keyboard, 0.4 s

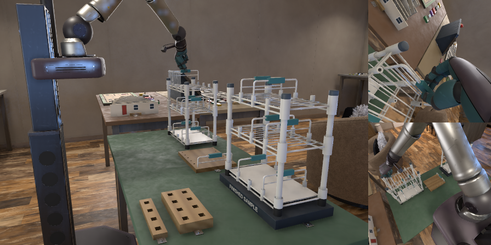R 3 82 1663, 40 90 17, -36 -1 93, 8, tips 15 34 125, 24 57 125, 6 57 126, -10 43 56, -21 41 52. Base. Camera 481, 0 23 97, 100 1 0

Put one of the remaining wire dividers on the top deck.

> d1 s1 x8
